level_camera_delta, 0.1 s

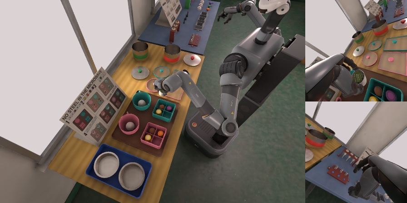R 584 788 1351, -22 97 12, -87 -25 42, 26, tips 17 17 123, 26 76 125, 6 43 74, -13 41 66. L 50 818 626, -1 100 1, 51 2 -86, 22, tips 16 -20 124, 26 -72 125, 6 -45 64, -13 -42 57. Base. Camera 1026, -1 83 56, 100 1 0

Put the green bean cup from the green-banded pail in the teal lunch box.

R499502503500500500501t500500500i500500500m500500500r500500500 L499500504500500500485t502489499i499511498m500500500r500501500 B480500530
